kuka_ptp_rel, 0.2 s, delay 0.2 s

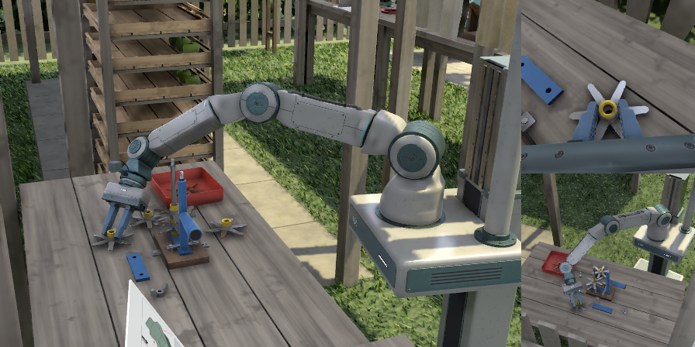R joints 33 74 14 50 37 57 75, 762 -187 31, 40 57 -71, 82 -58 0, 28. Torso joints 508. Camera 668 1321 791, -17 -91 -38, -98 18 1

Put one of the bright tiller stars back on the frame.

PTP_REL {A1 -0.02, A2 -3.02, A3 -0.10, A4 0.02, A5 -0.69, A6 3.20, A7 0.78}
GRIP(16.6)
